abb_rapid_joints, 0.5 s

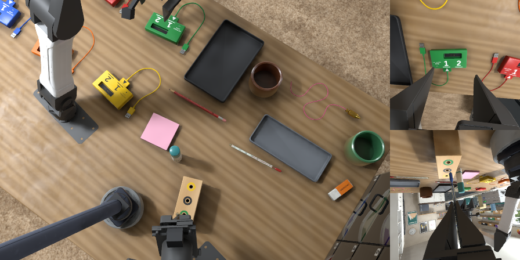R joints 121 -44 135 69 142 63, 84 -128 146, 57 58 -58, -74 68 -4, 6. L joints 0 24 78 78 90 6, 396 295 111, 1 0 -100, -10 99 0, 75. Camera 107 -165 1002, 16 18 -97, 71 -70 -1
T_ROB_R: MoveAbsJ [121.0,-43.8,134.9,69.4,141.7,63.1], vmax, fine, tool0;
T_ROB_R: g_MoveTo 6.1;
T_ROB_L: MoveAbsJ [0.0,23.7,78.1,77.8,89.8,5.7], vmax, fine, tool0;
T_ROB_L: g_MoveTo 75.0;

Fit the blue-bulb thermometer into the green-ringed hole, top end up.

T_ROB_R: MoveAbsJ [121.0,-44.3,136.8,67.5,141.7,62.4], vmax, fine, tool0;
T_ROB_R: g_MoveTo 3.6;
